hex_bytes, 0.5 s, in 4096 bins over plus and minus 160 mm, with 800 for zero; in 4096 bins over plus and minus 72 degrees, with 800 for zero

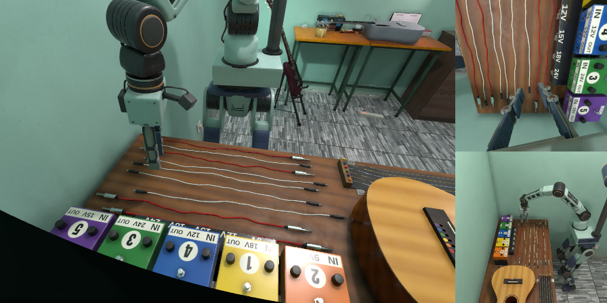R -170 365 371, -11 99 -1, 10 0 -100, 39. Base. Camera 545, 1 69 73, 100 -1 0

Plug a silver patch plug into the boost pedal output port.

2CC9F5B108347DE974CCD800800800
